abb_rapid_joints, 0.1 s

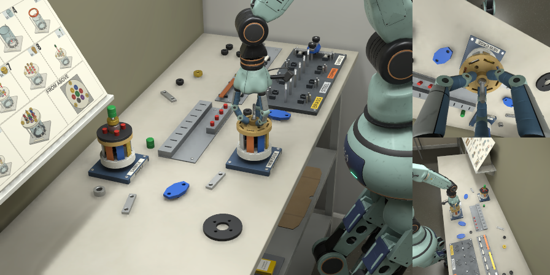R joints 2 6 129 1 39 -56, 336 -8 131, -2 1 -100, 60 80 0, 21, tips 0 -18 146, 18 9 146, -15 10 146. Torso joints 279. Base. Camera 636 1422 977, -10 -84 -52, -99 14 -4
MoveAbsJ [1.8,5.6,128.8,1.5,39.0,-56.0], vmax, fine, tool0;
g_MoveTo 21.2;
Set_thumb [0.0,-17.8,145.6];
Set_index [18.0,9.0,145.7];
Set_middle [-14.6,10.4,145.7];
Set_torso [279.5];
Set_base [0.0,0.0,0.0];

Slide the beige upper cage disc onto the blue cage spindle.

MoveAbsJ [1.8,6.1,129.0,1.5,38.3,-55.8], vmax, fine, tool0;
g_MoveTo 6.4;
Set_thumb [1.0,1.3,135.5];
Set_index [-8.2,-4.6,129.4];
Set_middle [8.4,-4.7,130.5];
Set_base [0.0,-0.2,0.0];
